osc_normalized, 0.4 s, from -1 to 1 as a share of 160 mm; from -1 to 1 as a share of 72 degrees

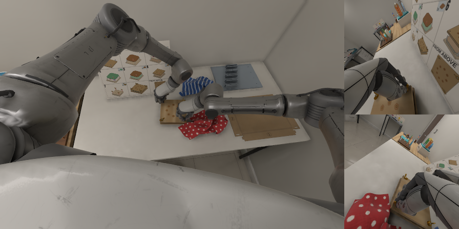R 467 14 53, 0 0 -100, -13 99 0, 0, tips 18 45 133, 25 53 135, 10 58 136, -11 47 60. L 562 157 56, 1 0 -100, 52 -85 1, 0, tips 18 -46 133, 25 -58 136, 4 -54 133, -11 -46 60. Base. Camera 120 12 735, 46 9 -88, 19 -98 0

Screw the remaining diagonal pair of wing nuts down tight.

[-0.002, 0.000, 0.001, 0.000, 0.000, 0.000, 1.00, 0.000, 0.006, 0.000, 0.000, 0.000, 0.000, 0.000, 0.000, 0.000, 0.000, 0.000, 0.000, 0.003, -0.003, 0.059, -0.001, 0.004, -0.037, 0.99, -0.013, 0.144, 0.066, 0.021, -0.101, 0.043, -0.009, -0.057, 0.032, 0.000, 0.003, 0.007, 0.000, 0.000, 0.000]
